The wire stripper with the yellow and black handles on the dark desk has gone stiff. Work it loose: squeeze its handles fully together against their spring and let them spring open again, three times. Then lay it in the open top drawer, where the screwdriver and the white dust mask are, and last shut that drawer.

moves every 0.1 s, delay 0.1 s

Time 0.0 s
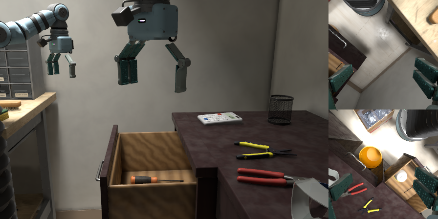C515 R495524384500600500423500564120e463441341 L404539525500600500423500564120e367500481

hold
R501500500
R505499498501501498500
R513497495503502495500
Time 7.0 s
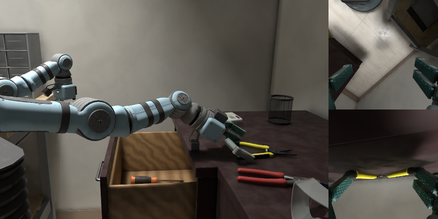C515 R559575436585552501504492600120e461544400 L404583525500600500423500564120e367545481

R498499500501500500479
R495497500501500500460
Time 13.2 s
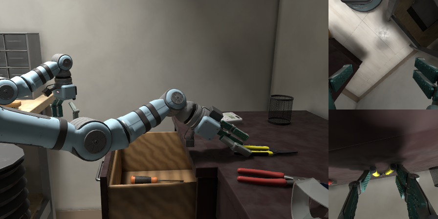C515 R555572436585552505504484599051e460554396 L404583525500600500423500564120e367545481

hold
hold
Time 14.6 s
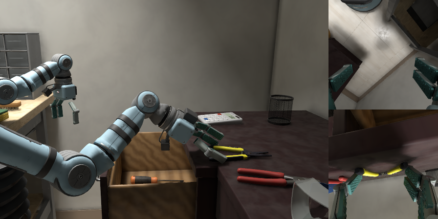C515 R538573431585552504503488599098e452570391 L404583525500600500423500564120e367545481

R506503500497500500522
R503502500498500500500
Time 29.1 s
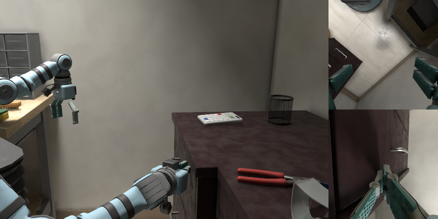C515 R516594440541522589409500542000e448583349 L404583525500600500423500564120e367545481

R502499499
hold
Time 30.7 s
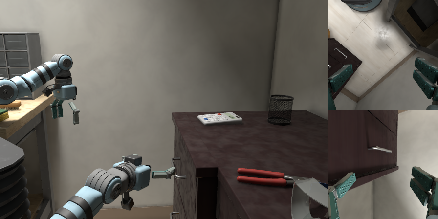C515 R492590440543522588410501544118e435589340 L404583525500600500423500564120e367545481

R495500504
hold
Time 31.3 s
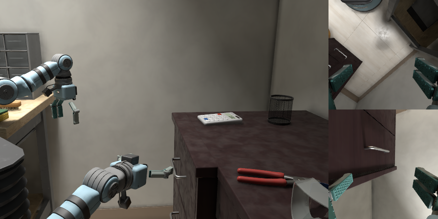C515 R491591441542522588410501543120e434590341 L404583525500600500423500564120e367545481

hold
hold
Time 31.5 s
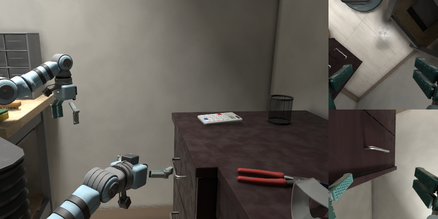C515 R491591441542522588410501543120e434590341 L404583525500600500423500564120e367545481

hold
hold
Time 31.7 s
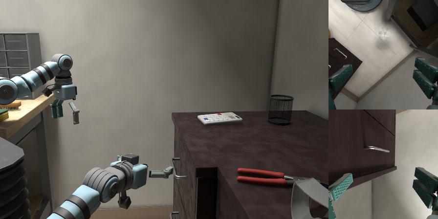C515 R491591441542522588410501543120e434590341 L404583525500600500423500564120e367545481

done
